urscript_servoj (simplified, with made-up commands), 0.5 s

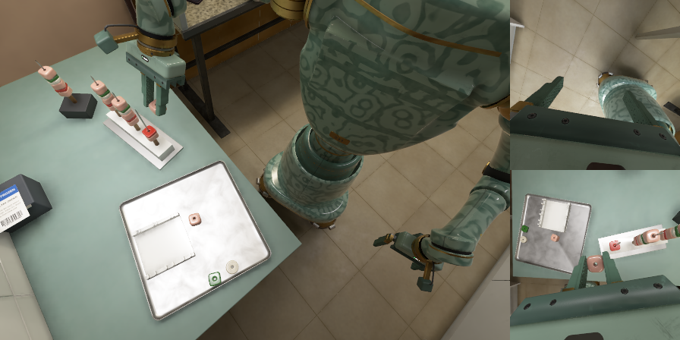R joints 99 92 -77 136 107 -96 -101, 427 -382 983, 43 -3 -90, -9 -100 0, 28. L joints -9 34 -4 124 71 -120 62, 305 323 674, 0 0 -100, 0 -100 0, 110. Torso joints 248. Base. Camera 606 -28 1413, -37 -19 -91, -54 84 5
right: servoj([1.7298, 1.5981, -1.3431, 2.3675, 1.8744, -1.6810, -1.7602])
right: rq_move(191)
left: servoj([-0.1487, 0.5848, -0.0648, 2.1676, 1.2374, -2.0972, 1.0814])
left: rq_move(0)
set_torso([0.248])
set_base([0.000, 0.000, 0.0000])

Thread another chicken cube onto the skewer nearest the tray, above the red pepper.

right: servoj([1.7056, 1.6288, -1.3461, 2.2516, 1.8589, -1.6101, -1.9275])
right: rq_move(209)
set_base([0.000, 0.000, 0.0001])
